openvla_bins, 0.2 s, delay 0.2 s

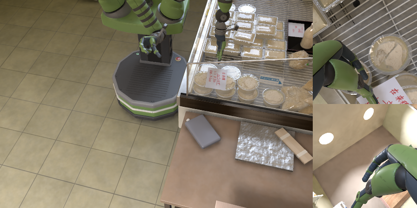R -15 -238 1581, 25 70 -66, -87 -13 -47, 29, tips 16 9 146, 15 72 143, 6 35 80. L 355 -246 1898, -16 98 -7, -18 -9 -98, 22, tips 16 -13 146, 15 -67 144, 6 -35 80. Camera 2183, -6 -62 -79

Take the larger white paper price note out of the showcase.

128 128 128 128 128 128 58 128 128 128 128 128 128 128 128 128 128 128 128 127 128 127 43 128 128 128 128 128 128 128 128 128
